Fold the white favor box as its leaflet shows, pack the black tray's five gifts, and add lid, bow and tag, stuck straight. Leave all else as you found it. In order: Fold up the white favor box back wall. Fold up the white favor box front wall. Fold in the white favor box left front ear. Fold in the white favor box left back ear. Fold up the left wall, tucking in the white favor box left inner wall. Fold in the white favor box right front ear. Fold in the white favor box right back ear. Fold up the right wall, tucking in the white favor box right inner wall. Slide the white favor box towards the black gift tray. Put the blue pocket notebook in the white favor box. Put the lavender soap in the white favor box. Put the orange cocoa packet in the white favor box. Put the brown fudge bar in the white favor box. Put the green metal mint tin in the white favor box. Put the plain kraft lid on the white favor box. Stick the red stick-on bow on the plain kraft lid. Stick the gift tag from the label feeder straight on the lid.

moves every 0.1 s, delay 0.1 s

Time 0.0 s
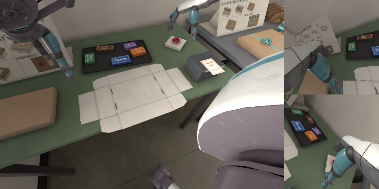C556 R549579398500600500427500569119t521486652i530630654m506630655e621452312 L430569329500600500572500431119t522514652i530370654m506370654e369523227 E454556

hold
R500498500e498496500 L500498500e500505501
R500493500e494489500 L500492500e501515503
R500486500e492481500 L500486500e503517504
R500480500e492475500 L500481500e505513504
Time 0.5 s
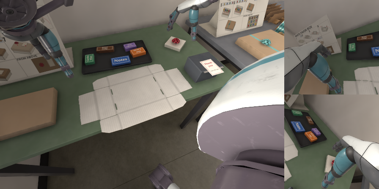C556 R549578398500600500428500569119t521486652i530630654m506630655e620451312 L430568329500600500572500431119t522514652i530370654m506370654e369528228 E454556

R500475500e492472499 L500476500e506508504
R500474500e492472497 L501474499500500501500e506504504
R500477500500500501500e494475498 L500477500e506500503
R500480500e496477499 L500480500e505496502
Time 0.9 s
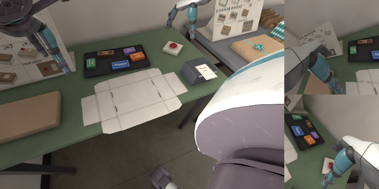C556 R547576400500600500427500569119t521486652i530630654m506630655e614449313 L429566330500600500572500431119t522514652i530370654m506370654e370540231 E454556

R500480500e496478499 L500480501e505495501
R500481500e497479500 L500482500e505495501
R500481500e497479500 L500481500e505494501
R500480500e496478500 L500480500e505493501
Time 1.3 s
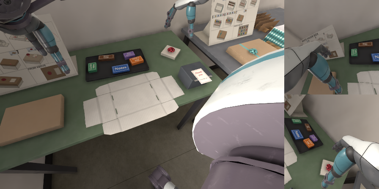C556 R546577401499600500428500569119t521486652i530630654m506630655e611448314 L427566332500600500572500431119t522514652i530370654m506370654e370547233 E454556

R500480500e496478500 L501480500e506493501
R500479500e496477500 L500480500e506494502
R500480500e496477500 L500479501e507494502
R500479500e496477500 L500480500e507495502
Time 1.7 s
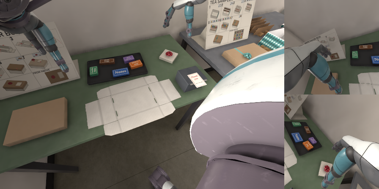C556 R544577403499600500428500569119t521486652i530630654m506630655e608447316 L425566333500600500572500431119t522514652i530370654m506370654e371554235 E454556

R500480500e494476500 L500481500e508497502
R500482500e494477502 L500484500e510500502
R500488500500500499500e496481506 L500489500500500500500e510503501
Re496489506 Le510511502
